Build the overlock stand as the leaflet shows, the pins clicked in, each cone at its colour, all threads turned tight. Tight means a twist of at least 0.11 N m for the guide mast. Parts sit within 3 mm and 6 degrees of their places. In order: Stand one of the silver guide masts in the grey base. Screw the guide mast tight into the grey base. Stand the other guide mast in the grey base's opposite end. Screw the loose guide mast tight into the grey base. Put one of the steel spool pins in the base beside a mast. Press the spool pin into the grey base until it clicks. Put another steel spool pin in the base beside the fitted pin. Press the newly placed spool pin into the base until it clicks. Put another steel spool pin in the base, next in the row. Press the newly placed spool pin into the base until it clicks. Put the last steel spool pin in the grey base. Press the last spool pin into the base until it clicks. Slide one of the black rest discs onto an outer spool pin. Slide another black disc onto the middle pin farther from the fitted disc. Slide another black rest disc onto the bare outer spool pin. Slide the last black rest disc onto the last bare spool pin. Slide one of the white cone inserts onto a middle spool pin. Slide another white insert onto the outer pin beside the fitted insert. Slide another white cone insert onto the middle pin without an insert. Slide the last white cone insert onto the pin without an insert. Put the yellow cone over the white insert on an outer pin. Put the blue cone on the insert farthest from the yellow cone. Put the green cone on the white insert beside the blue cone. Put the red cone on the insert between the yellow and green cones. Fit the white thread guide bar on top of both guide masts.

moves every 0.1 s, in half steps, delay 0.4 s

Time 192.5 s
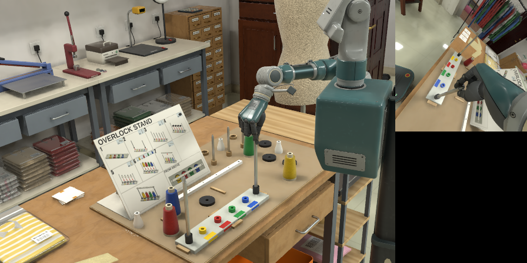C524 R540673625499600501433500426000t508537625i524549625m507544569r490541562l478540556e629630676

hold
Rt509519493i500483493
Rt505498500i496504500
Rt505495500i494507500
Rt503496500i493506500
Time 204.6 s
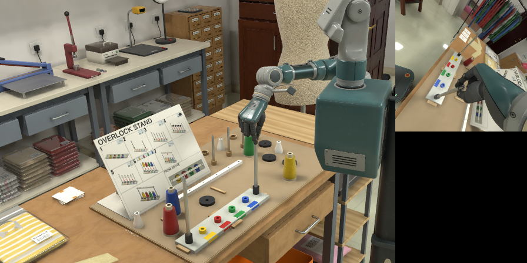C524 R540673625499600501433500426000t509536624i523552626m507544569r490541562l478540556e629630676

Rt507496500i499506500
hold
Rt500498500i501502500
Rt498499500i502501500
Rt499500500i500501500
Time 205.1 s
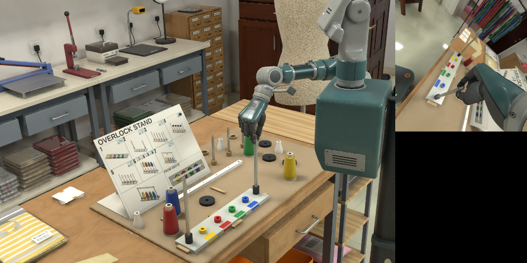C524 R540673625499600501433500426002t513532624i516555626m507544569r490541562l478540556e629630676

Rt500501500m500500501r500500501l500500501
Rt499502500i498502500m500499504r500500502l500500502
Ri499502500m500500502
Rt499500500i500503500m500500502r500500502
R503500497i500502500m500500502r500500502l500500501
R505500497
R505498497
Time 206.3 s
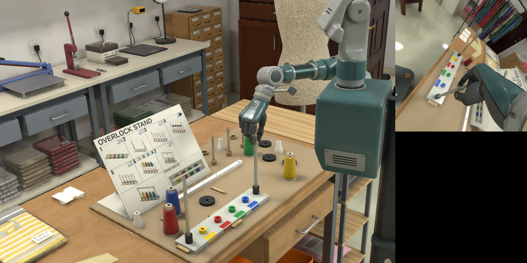C524 R541673625499600501433500426008t515530624i516563626m507544574r490541566l478540559e630629675

Rt500505500i501494500
Rt500505500i501494500
Rt500501499i500497499
R501500496t501507498i501492497m500500499r500500499l500500499
Rt501513495i502487494m500500497r500500497l500500497
Rt502517494i503484494
Rm500500497r500500497l501501497
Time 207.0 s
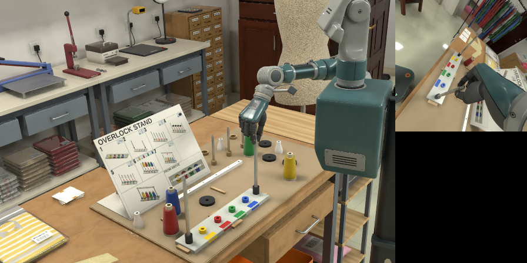C524 R541672625499600501433500426002t515534625i516558626m507544574r490541566l479539559e630629675

Rm500500497r500500497l501501498
Rm500500497l501501498
Rm500500497r500500497l500500498
hold
Rm500500497r500501497l500500498
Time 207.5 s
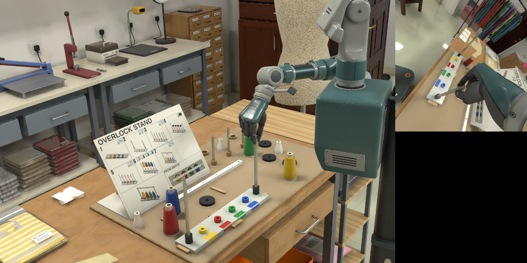C524 R541673625499600501433500426000t515535624i516556625m507544571r490541563l479539557e630629675

hold
Rm500500497r500501498l500501498
hold
Rm500501498r499501498
hold
hold
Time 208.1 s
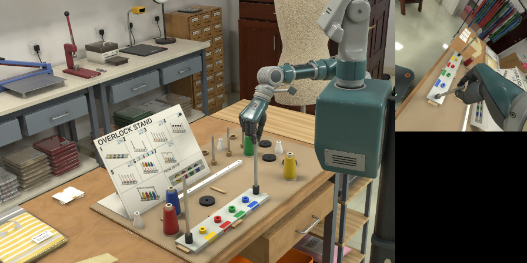C524 R541673625499600501433500426000t515535624i517556626m507544565r490541558l479540553e630629675

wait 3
Rt502514495i502487495m500500501r500500501
Rt500500499i500500499m500500502l500500501
Rt499495500i500505500m500500503r500499502l500499502
Rt496496500i503504500r500499502l500499502
Rt492500500i507501500m500500502r500499502l501499502
Rt490504500i509496500m500500502r500500502l501500502
Rt492506500i508495500r500500502
Rt499507500i503493500m500500502
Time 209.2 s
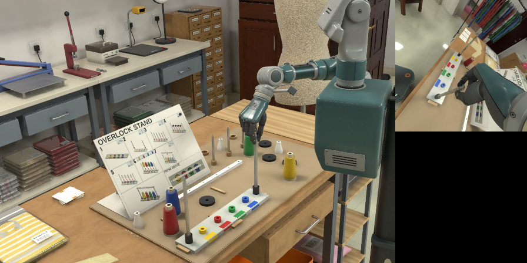C524 R541673625499600501433500426005t514532624i517559625m507545565r490541558l478541553e630629675

Rt507511499i497489497r500500501l500500501
Rt512514498i493485495
Rt515509498i495489496r500500501
Rt514509498i496491497
Rt513510497l501500501
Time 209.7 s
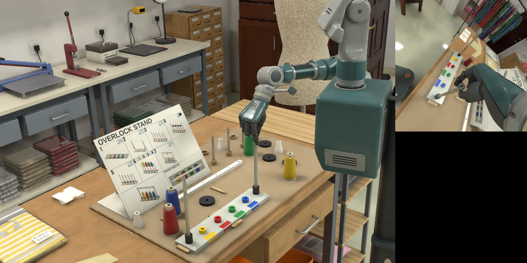C524 R541673625499600501433500426000t505537624i527554626m507545568r490541561l478540555e630629675

Rt512512496i496490495m500500501
Rt512514495i496489494
Rt513515494i497488494
Rt512516494
Rt512518493
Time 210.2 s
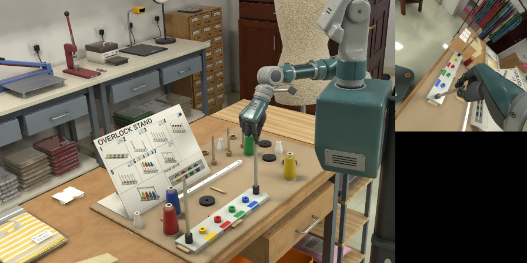C524 R541672625499600501433500426000t509537625i523551626m507545569r490541562l478540556e630629675

Rt510518493
Rt505500500i496504501
Rt505497500i496506500
Rt505496500i497507500
Rt500497499i500504499
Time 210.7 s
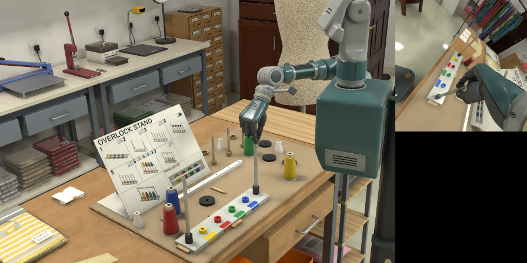C524 R541673625499600501433500426000t511535624i519553625m507545570r490541562l479540556e630629675

Rt494499500i505502500
Rt489503500i509498500
Rt488506500i510495500
Rt494507500i506493500
Rt503510499i499491498
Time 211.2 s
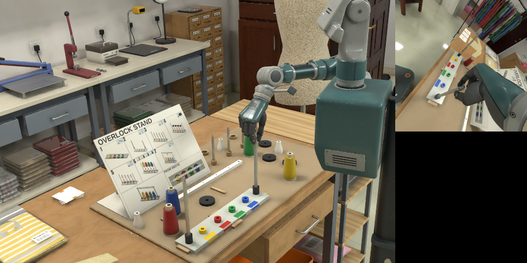C524 R541673625499600501433500426006t516531624i516560625m507545570r490541562l479540556e630629675

Rt511513498i494486496
Rt513514497i494485495
Rt514509498i496491497
hold
Rt513511496i496490495
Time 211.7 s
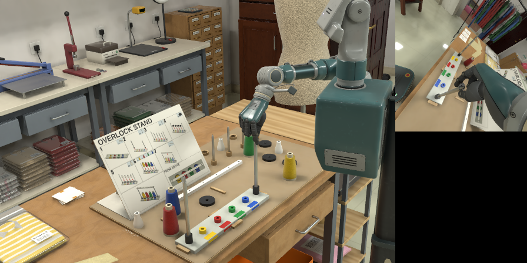C524 R541673625499600501433500426000t505538624i525552625m507545570r490541562l479540556e630629675

Rt513513495
Rt512515494i497488494
Rt512516494
Rt511517494
Rt510518493
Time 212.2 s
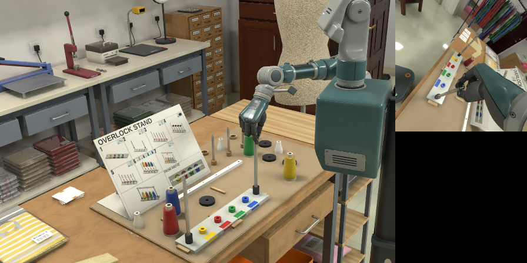C524 R541672625499600501433500426000t509536625i521552626m507545570r490541562l479540556e630629675

Rt508519493
Rt502499499i499503500
Rt501496500i498506500
Rt499495500
Rt495497500i503503500
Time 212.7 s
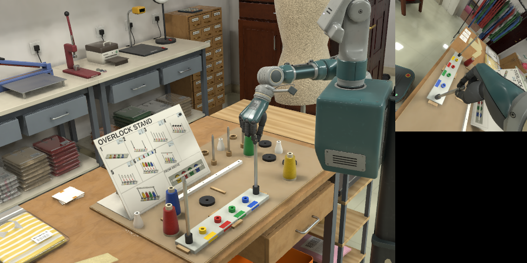C524 R541673625499600500433500426000t515535624i517555626m507545570r490541562l479540556e630629675

Rt490501500i508500500
Rt488505500i511496500
Rt491507500i508494500
Rt499508499i502492499
Rt508512498i496488496
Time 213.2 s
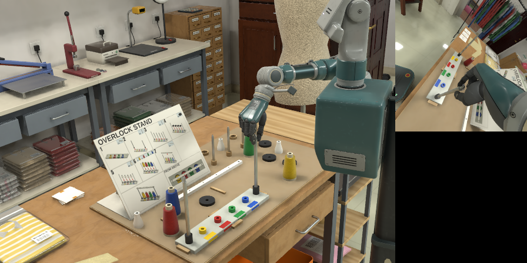C524 R541673625499600501433500426007t514531624i518560626m507545570r490541562l479540556e630629675

Rt513514497i493485495
Rt514509499i495491497
Rt514509498
Rt514510497
Rt514512496i498490495
